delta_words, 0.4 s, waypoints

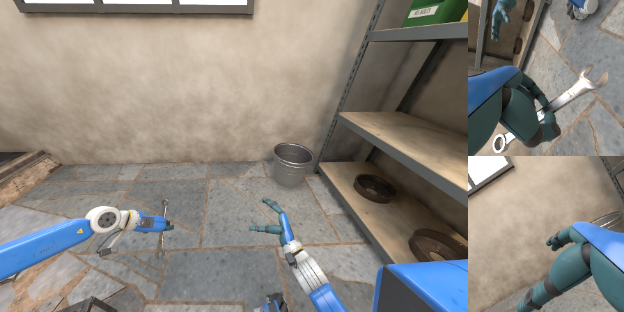R 95 509 352, -84 14 53, 48 -26 83, 96, tips 15 -12 123, 21 106 124, 4 106 125. L -279 590 342, -3 91 42, -100 0 -8, 6, tips 17 -30 107, 18 -57 108, 6 -45 63. Base. Head -10 35. Camera 884, 0 57 82, 100 0 0

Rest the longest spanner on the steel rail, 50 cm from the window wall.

R right 0 tipaway 0 L right 0 tipaway 0 close 6t501498498i501504498m500500500 B626487550 E500500
